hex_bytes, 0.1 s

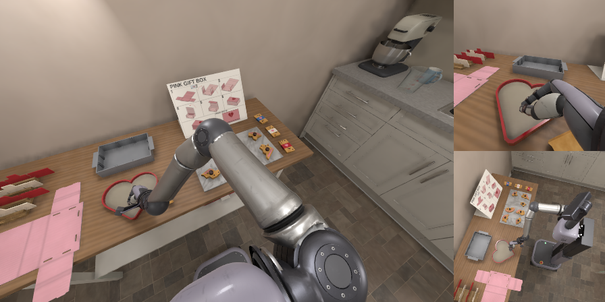R -374 580 206, -68 70 -24, -34 0 94, 0, tips 12 36 104, 14 44 106, 6 36 59, -8 34 53. Base. Camera 661, 0 79 62, 100 0 0

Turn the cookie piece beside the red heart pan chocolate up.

7E58077E082C7FD841FF27FA7BE8077F484080980080080D800800800800800800
